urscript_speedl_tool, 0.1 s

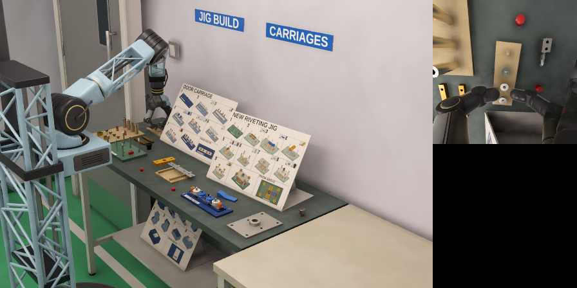R -292 977 2733, 0 100 0, 79 0 61, 18, tips 0 -22 158, 30 124 157, 0 20 160, -30 125 157. Base. Camera 1011, 0 36 93, 100 0 0

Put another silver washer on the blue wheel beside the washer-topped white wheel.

speedl(in_tool([0.005, -0.002, 0.034, 0.00, 0.00, 0.00]), a=5)
rq_move(225)
set_thumb([0.000, 0.000, 0.000])
set_index([0.000, 0.000, 0.000])
set_middle([0.000, 0.000, 0.000])
set_ring([0.000, 0.000, 0.000])
set_base([0.000, 0.000, 0.00])
